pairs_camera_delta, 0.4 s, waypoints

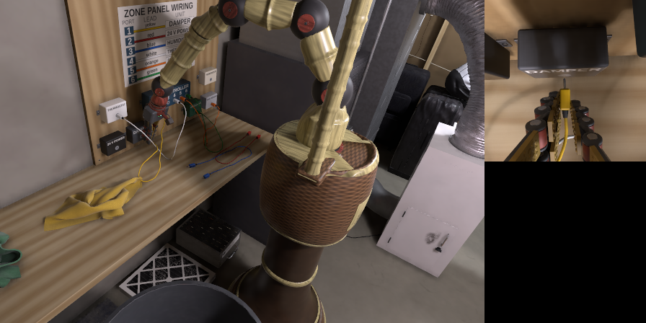R -406 -105 1431, -37 64 67, 56 -42 71, 13. Base. Camera 1738, 12 -81 -58

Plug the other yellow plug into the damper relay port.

position x=-8 y=-5 z=+3 rotation rx=+0.0 ry=-0.2 rz=-0.7 grip=-13 | base forward=+1 left=+0 turn_left=+0.0
